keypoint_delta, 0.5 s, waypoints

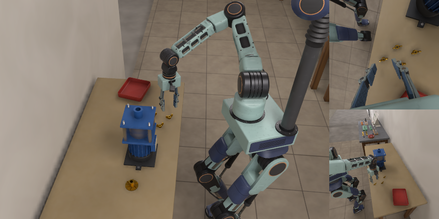R 21 1119 1293, 0 100 0, -91 1 -42, 56. Base. Camera 1212, 0 66 75, 100 0 0

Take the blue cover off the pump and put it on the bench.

R479368462504501447497501551 B500500500
